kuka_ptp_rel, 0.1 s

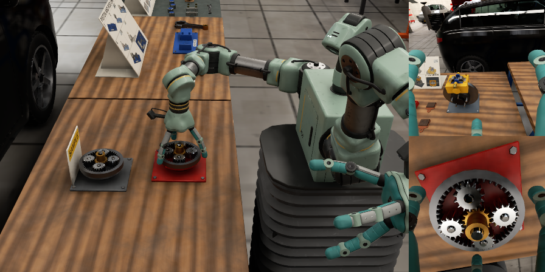R joints 89 33 -82 108 -130 120 -10, 464 -129 925, 0 0 -100, -72 -70 0, 142, tips 0 -82 147, 71 41 147, -71 41 147. L joints 167 19 69 108 30 143 114, 218 590 1301, 98 3 -19, 11 -89 44, 142, tips 0 82 147, 71 -41 147, -71 -41 147. Torso joints 303. Base. Camera 432 1140 1793, -3 -84 -54, -100 2 2

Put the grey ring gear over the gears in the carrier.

R: PTP_REL {A1 1.92, A2 2.00, A3 0.55, A4 1.50, A5 0.07, A6 0.38, A7 -0.17}
R: SET_thumb({thumb_x 0.0, thumb_y -0.1, thumb_z -1.0})
